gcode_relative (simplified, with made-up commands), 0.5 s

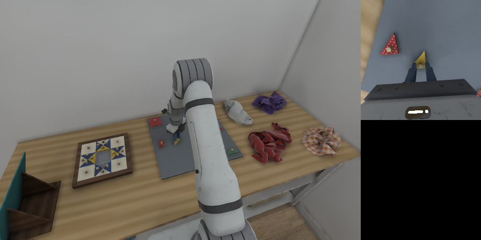R 627 -41 837, 0 0 -100, 59 -80 0, 22. Base. Camera 3 126 1577, 70 -21 -68, -29 -96 0

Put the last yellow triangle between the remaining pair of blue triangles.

G91 G1 X-0.5 Y0.3 Z-8.2
